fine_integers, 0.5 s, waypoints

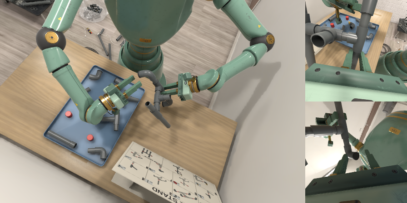R 439 -39 217, -65 75 15, -69 -49 -54, 50. L 440 91 154, 2 -83 -56, -98 9 -15, 20. Base. Camera 802 -46 921, -37 11 -92, -3 99 12
43862,-3916,21741,-15656,2224,13866,4975,43962,9067,15401,15187,-17998,9648,1998,0,0,0

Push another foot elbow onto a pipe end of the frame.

43749,-15285,21689,-19231,-2899,12113,4975,46752,11327,16526,19477,-17351,5885,4,2,2,1
